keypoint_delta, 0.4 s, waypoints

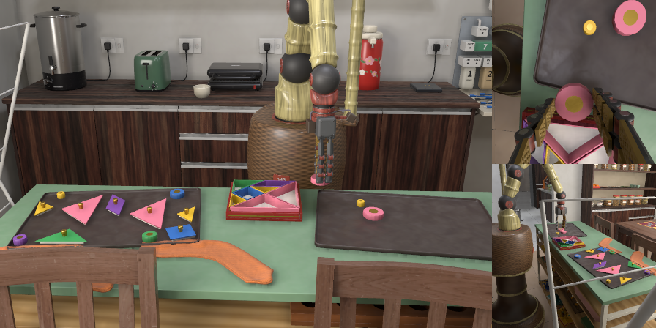R 221 570 1411, 1 100 1, 13 1 -99, 55. Base. Camera 675, 0 36 93, 100 0 0

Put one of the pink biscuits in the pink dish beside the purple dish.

R415509498498501495497501504 B500500500
